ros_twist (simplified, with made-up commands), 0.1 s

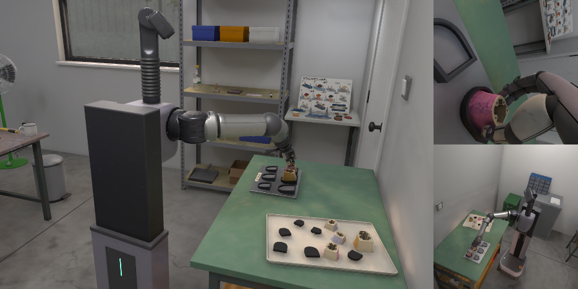R 629 -384 871, 5 -39 -92, 99 13 0, 41, tips 12 11 105, 20 64 105, 5 64 106, -9 35 47. Base. Camera -926 -713 1505, 86 40 -33, 43 -90 2

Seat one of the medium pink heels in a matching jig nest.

twist: {linear: {x: -0.057, y: -0.039, z: 0.118}, angular: {x: 0.08, y: 0.05, z: -0.26}}
gripper: {position: 0.054}
thumb: {thumb_x: 0.009, thumb_y: 0.014, thumb_z: 0.000}
index: {index_x: 0.000, index_y: 0.010, index_z: 0.000}
middle: {middle_x: -0.001, middle_y: 0.012, middle_z: 0.000}
ring: {ring_x: 0.000, ring_y: 0.000, ring_z: 0.020}
cmd_vel: {linear: {x: 0.000, y: 0.000}, angular: {z: 0.00}}
